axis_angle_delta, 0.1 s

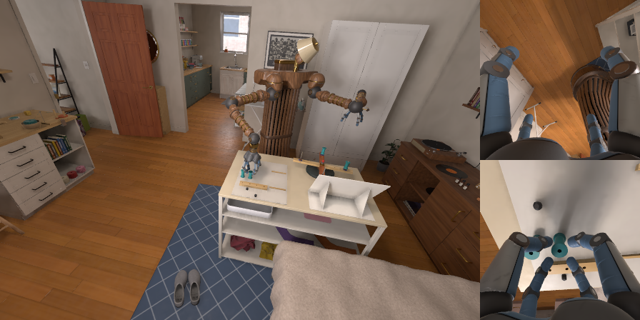R 536 -637 882, 0 0 -100, 99 11 0, 48, tips 0 -34 179, 34 0 179, 0 34 179, -34 0 179. L 251 662 1080, 0 0 -100, 95 -31 0, 195, tips 0 110 179, 110 0 179, 0 -110 179, -110 0 179. Base. Camera 1699 -1247 1790, -78 34 -53, 37 93 6

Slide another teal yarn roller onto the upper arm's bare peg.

right position: 0.0 -0.1 -1.2; rotation: -0.85 -0.53 0.10 0.1; gripper: 4.8; thumb: 0.0 0.0 0.0; index: 0.0 0.0 0.0; middle: 0.0 0.0 0.0; ring: 0.0 0.0 0.0
left position: 0.0 0.0 0.0; rotation: -1.00 0.05 -0.02 0.1
base: 0.0 0.0 0.0
